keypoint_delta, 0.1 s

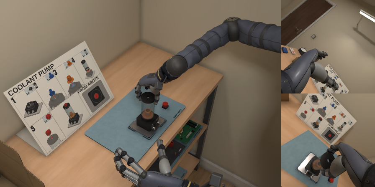R 31 852 891, 0 100 -1, -87 1 49, 48, tips 15 11 124, 25 75 126, 6 74 125, -11 43 56, -22 41 51. L 2 633 479, -40 -11 91, 89 19 42, 96, tips 15 12 123, 21 -106 124, 4 -106 125, -13 -107 122, -28 -104 102. Camera 1860, 0 68 74, 100 0 0

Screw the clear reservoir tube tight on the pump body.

R501500498468501490530500513t502522497i498488498m500487496r500499500l500500500 L500500499
